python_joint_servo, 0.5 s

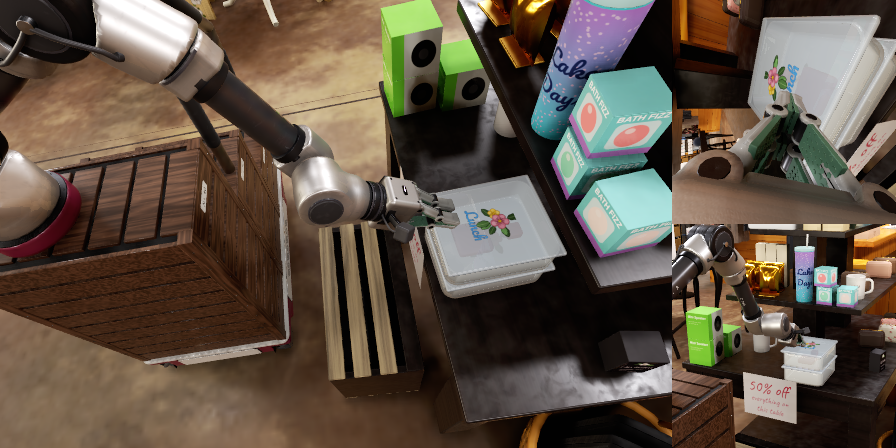R joints -83 54 97 -16 -28 -81, 395 712 171, -3 83 -55, 1 -55 -83, 0. Camera 755 559 794, -52 -6 -85, 12 98 -14
arm.servo_j([-1.445, 0.938, 1.699, -0.277, -0.496, -1.406])
arm.gripper.move(0.000)

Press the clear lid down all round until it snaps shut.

arm.servo_j([-1.509, 0.974, 1.692, -0.160, -0.515, -1.477])
